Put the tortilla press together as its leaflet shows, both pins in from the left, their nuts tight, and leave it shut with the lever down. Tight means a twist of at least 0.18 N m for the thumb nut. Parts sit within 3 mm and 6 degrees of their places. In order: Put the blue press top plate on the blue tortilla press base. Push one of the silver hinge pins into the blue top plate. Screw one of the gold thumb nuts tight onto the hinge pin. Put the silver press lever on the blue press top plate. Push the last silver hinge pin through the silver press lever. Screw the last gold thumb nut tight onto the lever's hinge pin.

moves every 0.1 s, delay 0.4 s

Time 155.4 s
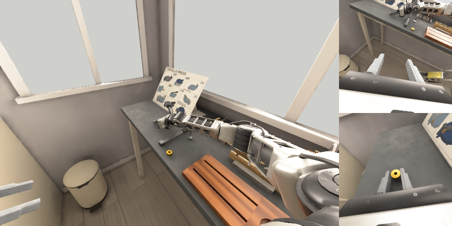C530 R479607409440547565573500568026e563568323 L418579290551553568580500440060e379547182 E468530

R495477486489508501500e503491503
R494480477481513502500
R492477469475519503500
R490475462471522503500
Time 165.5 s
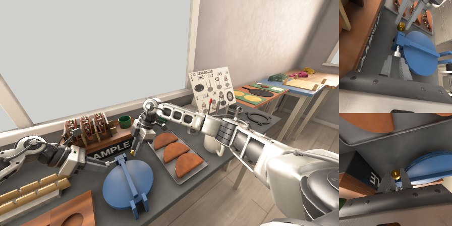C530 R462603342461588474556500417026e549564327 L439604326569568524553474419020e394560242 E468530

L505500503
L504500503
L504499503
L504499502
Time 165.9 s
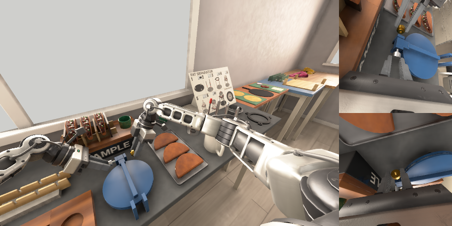C530 R462603342461588474556500417026e549564327 L441604328569568524553474419020e395560243 E468530

L503500502
hold
hold
hold
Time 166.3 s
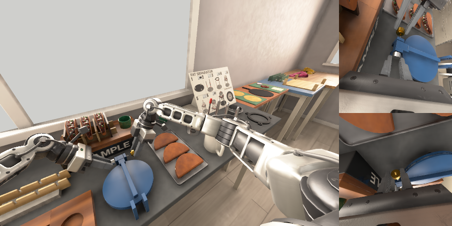C530 R462603342461588474556500417026e549564327 L443604329569569524553474420020e396560244 E468530

R500500499
R499500498
R498501498 L502500501
R498501498500500501500
R498500498
R497499498
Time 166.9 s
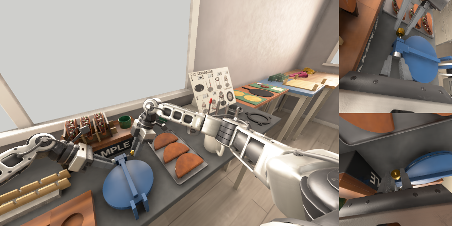C530 R462603342461588474556501417026e549564327 L443604329569569524553474419020e396560245 E468530

R496499498
R496500498
R496500497
R496500497
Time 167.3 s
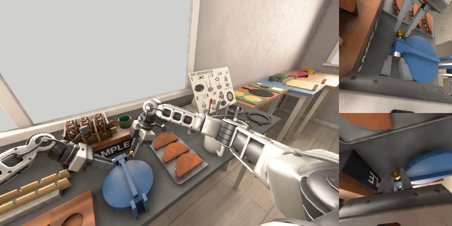C530 R461603341460588474556501417026e548565327 L443604329569569524553474419020e396560245 E468530

R497500498
R498500498500500500500
hold
hold
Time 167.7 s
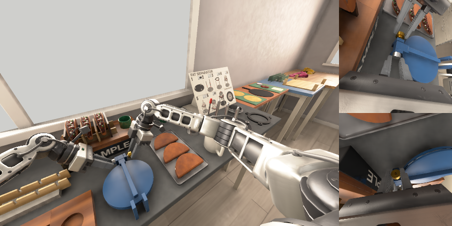C530 R459603340460588474556501417026e547565327 L443604329569569524553474419020e396560245 E468530

hold
hold
R498499499495499498500 L502501503514500509500
R499499499491499495500 L501501504528499518500
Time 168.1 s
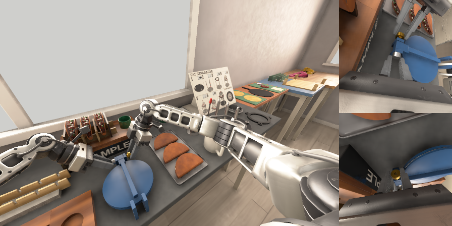C530 R459603339460588475555501417026e547565327 L443604329569569523553474419020e396560245 E468530

R499499498489500494500 L500500504534499522500e479494473
R498500498491500495500 L500499503530500520514
R498501499500500500500 L500498501514501508505
R499501500511500507500 L501500499495501495500
R501500501520500514500 L500501498481501487500
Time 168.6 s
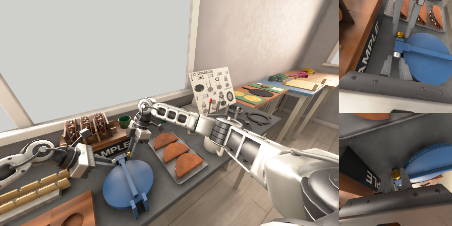C530 R459603340466588466555489417026e542564328 L443604330553571547556513418021e390559236 E468530

R500500502525500517500 L500501498474501483500
R500500501523500516500 L501499498477500485500
R500499500515500510500 L502499499486500490489
R500500500496500498500 L501500501503500502500
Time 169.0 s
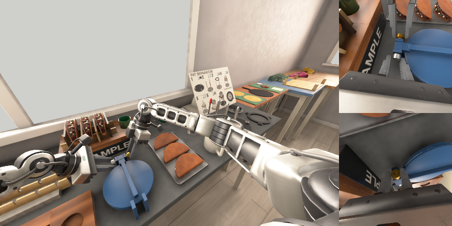C530 R458603339458588477556505417026e548565327 L443604330554570547555512418026e389558236 E468530

R499501499479500486500 L499501502520500514500
R499500499471500481500 L498500502528500519500
R499500499473500482500 L498500502526500517505
R499499499488500492500 L499500501511500507500
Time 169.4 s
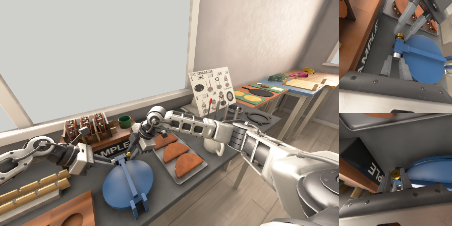C530 R458603340448585494553527420026e556567325 L443604329563571533555490417020e393559241 E468530

R499500499506500504500 L500500500494501496500
R500500501520501513500 L501500499480501487500
R501500501526500517500 L501500498474500483500
R500500501523500516500 L501500498477500484500
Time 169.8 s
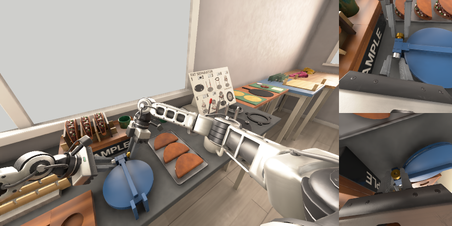C530 R458603339467587465556488418026e541563328 L443604330547568556554528421025e388558233 E468530

R500499500514499510500 L502500499486501490489
R500500500496500498500 L501500500503501502500
R500501499479500486500 L499500502520499514500
R499500499471500480500 L498500502528499519500
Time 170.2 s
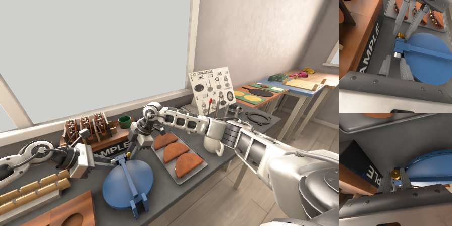C530 R458603339448585494553527420026e556566326 L443604329562571534556491417025e392559241 E468530

R499500498473500482500 L498499502526501517505
R499500499489500493500 L499499501511501507500e494494493
R500500499507500504500 L500500500494501495500
R501500501520500513500 L501501498481501487500
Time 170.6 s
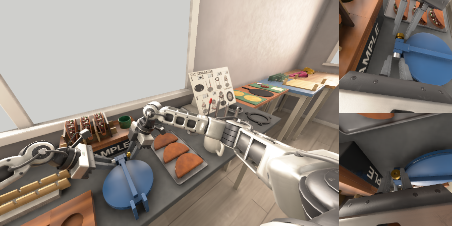C530 R458603340460588474556501417026e547564328 L443604330552570549556515418021e389558236 E468530

R500500501525500517500 L501501497474501483500
R500500500523500516500 L502499498477500485500
R500499500515500510500 L503499500485500490489
R500500500496500498500 L501500501503500502500
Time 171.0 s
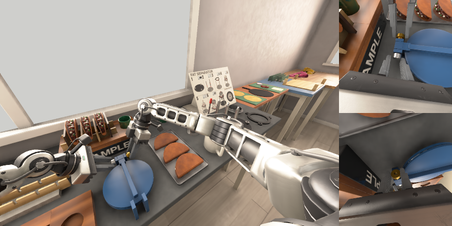C530 R458603339459588477556505417026e548564327 L443604330554570547555513418026e389557236 E468530

R500501500479500486500 L498501501520500514500
R499500499471500480500 L497500502528500519500
R499500499473500482500 L498500502526500517506
R500500499489500493500 L499500501511501507500
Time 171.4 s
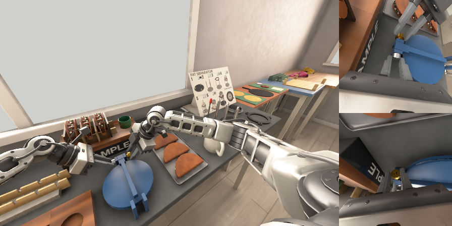C530 R458603340447585493553527420026e556566326 L443604330563571533555490417020e392557241 E468530

R500500500507500504500 L501500499494501496500
R501500501520501513500 L501500498481500487500
R500500501526500518500 L501500498474500483500
R500500500523500516500 L501499499477501484500
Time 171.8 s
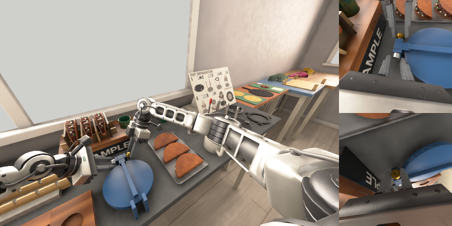C530 R458603339467587464556488418026e542563328 L443604330548568556553528420026e388556234 E468530

R499499500515500510500 L503499499486501490488
R499500500496500498500 L501501500503500502500
R500500500479500486500 L499501502519499514500
R499500499471500481500 L498501502527500519500
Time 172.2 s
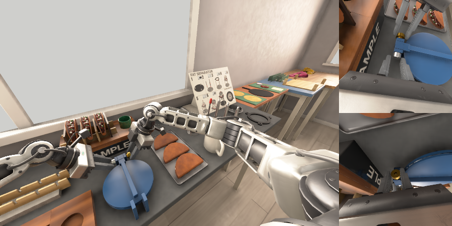C530 R458603339448585493554527420026e556566326 L443604329562571534555491417026e392557241 E468530

R499500499472500481500 L498500502527501518500
R499500499482500488500 L499500501517501511500
L500500501506501504500
hold
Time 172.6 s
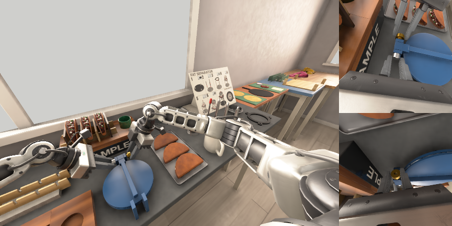C530 R458603340457588480556508417026e552565327 L443604330555571544556508417021e390557239 E468530

L500500500
R500500500501500501500 L500500500499500499515
R500500500506500504500 L500500500494500496505
R500500501513500508500 L501501499487500491500
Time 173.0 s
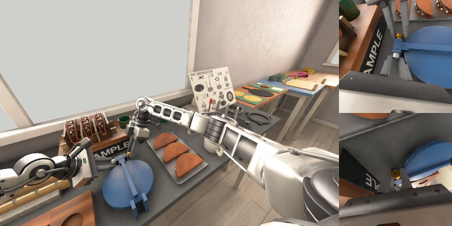C530 R458603339469587461555483418026e539562328 L443604330546567558552533421021e387555234 E468530

R500500501521501514500 L502501498480500486500
R500500501526500517500 L501501498475500483500
R500500501523500516500 L502500498477501485500
R500500501514500510500 L502499499485501490489
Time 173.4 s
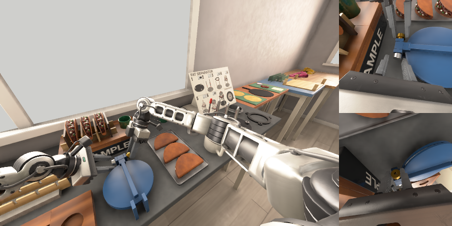C530 R458603339464588469556494417026e544563328 L443604330550569552554522419026e388556235 E468530

R500500500496500498500 L500500501503500502500
R500500500479499486500 L499501502520499514500
R500500500471500480500 L498500503528499519500e483491478
R499500499473501482500 L498499503527500517505
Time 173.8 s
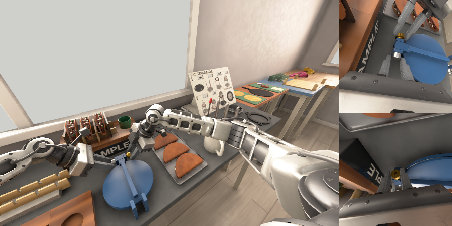C530 R458603339445584497552532421026e558565325 L443604329565570530554485417020e393557242 E468530

R499500499489501493500 L499499502512501507500
R499500500507500504500 L500500500494501496500
R501501501520500513500 L501500498480500487500
R501501502526500517500 L501500497474500483500
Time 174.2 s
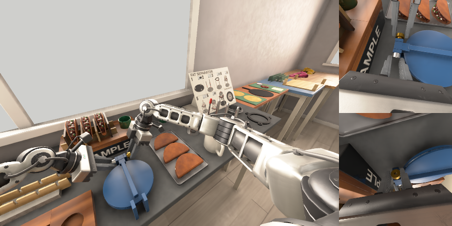C530 R458603339466588466556489418026e542562328 L443604330548568555554526420025e387555235 E468530

R500500501523500516500 L502500498477501484500
R500500500515500510500 L502500500486501490489
R500500500496500498500 L500500501503500502500
R500500500479500486500 L499500502520499514500
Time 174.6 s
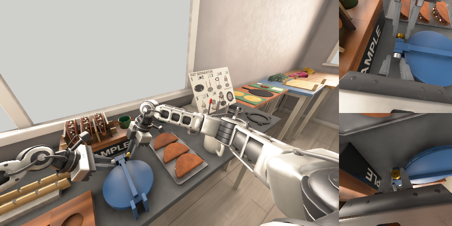C530 R458603339453587486555517418026e553564327 L443604330558571539556500417025e390556239 E468530

R500501500471500480500 L498500502528499519500
R500500499473500482500 L498500502526500518505
R500500499489500493500 L499499501511501507500e495494495
R500502500507501504490 L500500500494501495500
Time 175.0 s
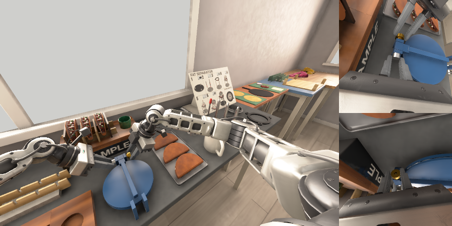C530 R458603340454587484555515418026e552564327 L443604330558571540556502417021e390556239 E468530

R500502501520501513490 L500500499481501487500
R500502501526500517490 L500501499474500483500
R500501501524500516500 L501501499477500484500
R500501501516500510500 L503500500485500489489
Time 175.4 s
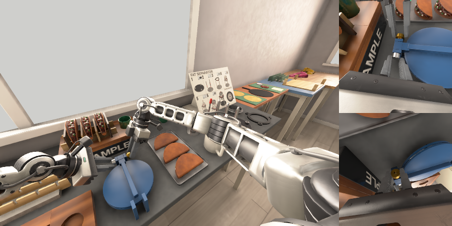C530 R458602339464588469556493417024e544562328 L443604330550569553554523419021e387553236 E468530

R500501500497500498500 L501500501503500502500
R500502500480500486500 L499500502520500514500
R500502500471500480500 L498500502528500519500
R500501499473500481500 L498499502526500517505
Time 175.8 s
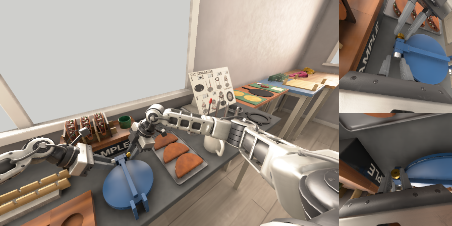C530 R458602339445584497553531421024e558565326 L443604330565570531555486418024e393556243 E468530

R500501499489501492500 L499499501511500507500
R500502500508501504500 L500499500493501495500
R501502501521500513500 L501501498480501487500
R500502502526500517500 L501501498475500483500
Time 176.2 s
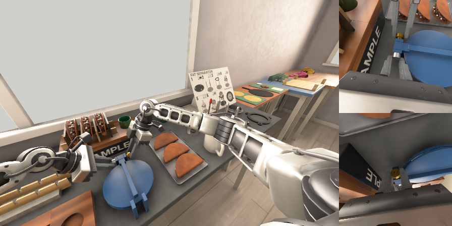C530 R458602339466587465556489418024e542562329 L443604330548568555554526420022e387553235 E468530

R500501501523500516500 L502500498477500484500
R500501500515500511500 L502499499485501490489
R500502500497500498500 L501501501503500502500
R500502500480500486500 L499501503520500514500
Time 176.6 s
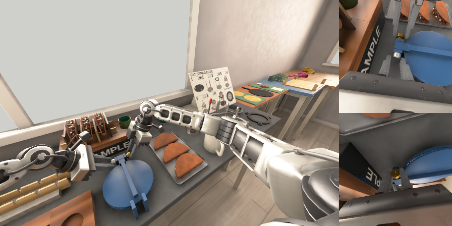C530 R458602340453587486555517418024e553563327 L443604330558571540556500417025e390555240 E468530

R500502500471500480500 L498501503528500519500e484489481
R500502500473500482500 L498500503526500518505
R500501499489500492500 L499499501511500507500
R500502500507500504500 L501500499494501495500
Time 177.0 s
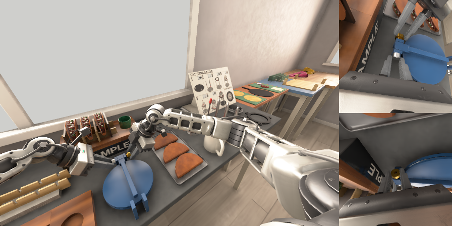C530 R458602340453587485555515418024e553563328 L443604330558571540556502417020e390555240 E468530

R500502501520501513500 L501501498481501487500
R500502501526500517500 L501500498475501483500
R500502501524500515500 L502499499477500484500
R500501500515500510500 L502500500485500490489
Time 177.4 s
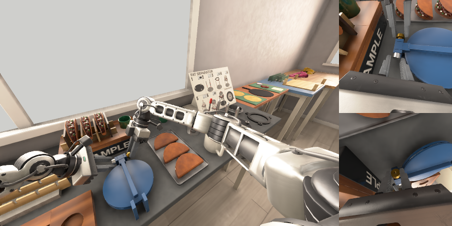C530 R458602339466588466556490418024e542561329 L443604330548569555554526420025e387551235 E468530

R500502500496500498500 L501501501503500503500
R500502500479500486500 L498501502520500514500
R500502500472499480500 L498501503528500519500
R500502500473500481500 L498500502527500518500
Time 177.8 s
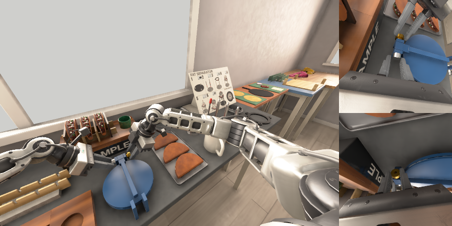C530 R458602340445584497553531421024e558564326 L443604329565570530555485418021e393554243 E468530

R500502499483500488500 L499499502517501511500
R500502499494500495500 L499499501506501504500
hold
hold
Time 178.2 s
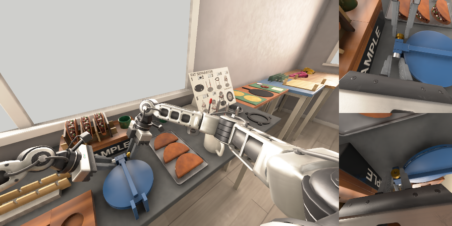C530 R458602340466587465556489418024e542561329 L443604330548568555554527420020e387551236 E468530

hold
hold
R500502500506500504500 L500500500494500496515
R500502500513500509500 L500500500487499491506
R500502501521500514500 L500501499480499486500
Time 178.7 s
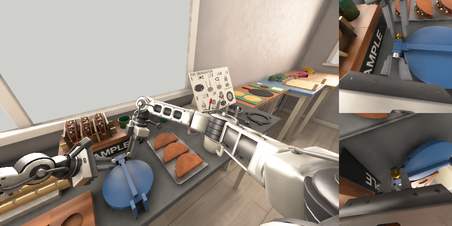C530 R458602339469587461555483418024e540560329 L443604330546567558552533421020e386551235 E468530

R500502502526500517500 L500501498475500483500
R500502501524500515500 L501500498478501484500
R500501501515500510500 L503500500486500490488
R500502501497500498500 L501501501503500503500
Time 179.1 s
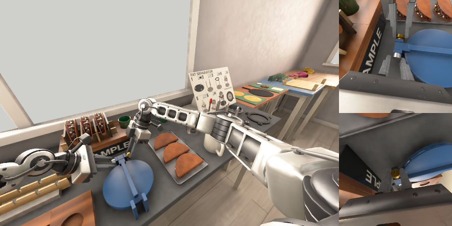C530 R458602339458588477556504417024e549562328 L443604330554571546555512418026e388552238 E468530

R500502500479500486500 L499501503520500514500e487490485
R500502500471500480500 L498501504528500519500
R500502500473500481500 L499500503526500518505
R500502500489500492500 L500499502512500507500
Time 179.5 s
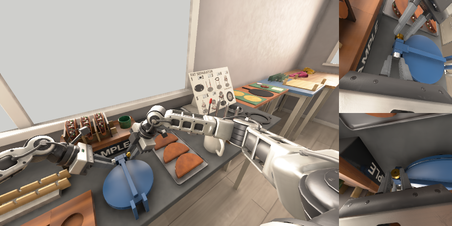C530 R458602340447585493554527420024e557563327 L443604330563571533555490417021e392554242 E468530

R500502500507500504500 L500499501494500495500
R501503501521501513500 L500500500481500487500
R501502501526500517500 L500500499475500483500
R500502501523500516500 L501501499477500484500
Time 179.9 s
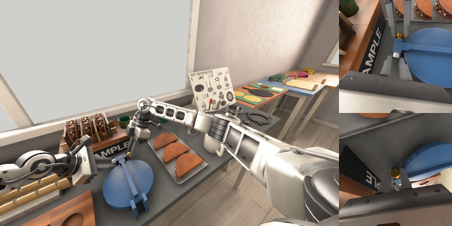C530 R458602339467587464556487418024e542560329 L443604330548568556553528420021e387550236 E468530

R500502501515500510500 L503500500485500490489
R501502501497500497500 L501500501503500502500
R501502500480499486500 L499500503520500513500
R501502500472499480500 L498500503528500519500
